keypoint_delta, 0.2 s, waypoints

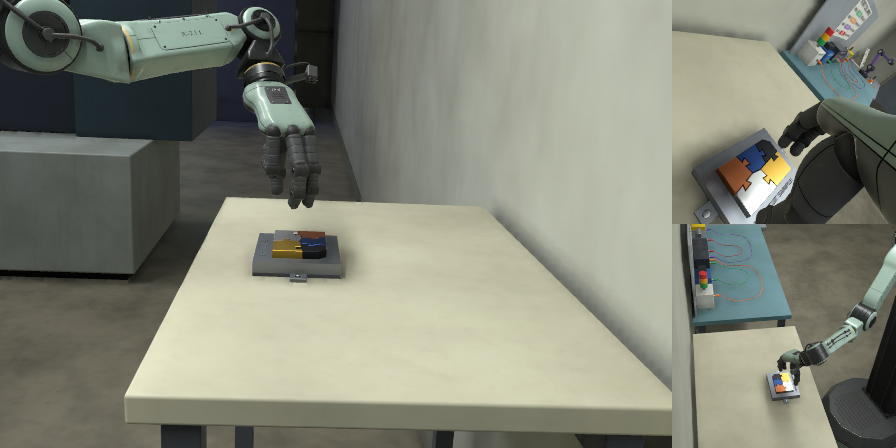R -61 229 1056, 0 100 -3, 41 -3 -91, 80, tips 19 7 149, 31 105 150, 8 106 150, -13 49 79. Camera 1195, 1 26 97, 100 -5 0

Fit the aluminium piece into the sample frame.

R498477500483500494522500505t500500500i500500500m500500500r500500500
